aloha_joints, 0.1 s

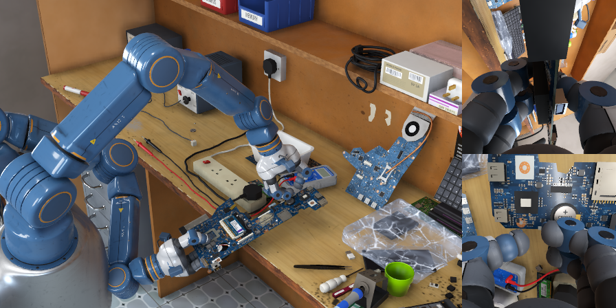R joints -12 47 -22 88 -41 34 -137, 602 -272 923, 29 -32 -90, -92 18 -36, 13, tips 0 -20 108, 15 11 104, -15 18 109. L joints -5 118 30 93 138 109 -68, 375 -233 836, 86 -40 32, -34 2 94, 7, tips 0 18 115, 16 -12 120, -16 -10 119. Torso joints 170. Camera -288 -1274 1800, 50 70 -50, 81 -59 -2
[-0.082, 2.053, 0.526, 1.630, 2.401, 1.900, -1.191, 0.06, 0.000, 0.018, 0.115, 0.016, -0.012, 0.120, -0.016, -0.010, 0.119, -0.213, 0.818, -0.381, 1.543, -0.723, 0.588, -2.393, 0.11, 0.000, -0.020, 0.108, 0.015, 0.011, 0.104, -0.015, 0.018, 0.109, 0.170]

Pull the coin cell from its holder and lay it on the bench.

[-0.084, 2.053, 0.525, 1.627, 2.398, 1.901, -1.191, 0.00, 0.000, -0.002, 0.099, 0.015, 0.012, 0.104, -0.016, 0.011, 0.103, -0.214, 0.818, -0.382, 1.545, -0.724, 0.587, -2.391, 0.14, 0.000, -0.020, 0.108, 0.015, 0.018, 0.109, -0.016, 0.018, 0.109, 0.170]
